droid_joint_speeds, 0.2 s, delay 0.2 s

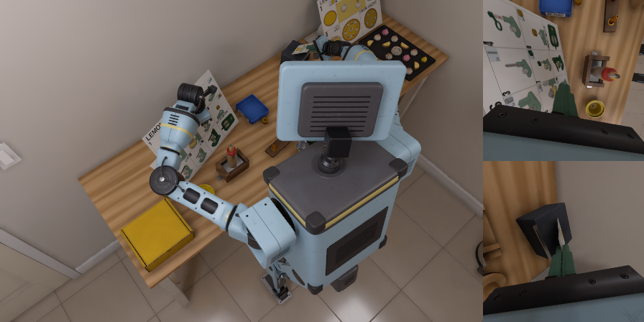R joints 94 51 -96 47 122 -23 -131, 721 -517 131, 81 12 -57, 54 22 81, 0. L joints 103 34 -73 86 -88 95 -40, 544 160 256, 7 -20 -98, -100 3 -8, 0. Torso joints 489. Base. Camera -251 486 1451, 41 -26 -87, -54 -84 -1

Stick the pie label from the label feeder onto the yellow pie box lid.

[0.58, 0.14, -0.46, 0.29, -0.11, -0.13, 0.39, 1.00, 0.00, 0.01, 0.02, -0.01, 0.05, 0.02, -0.04, 1.00, -0.002, 0.000, 0.000, 0.00]
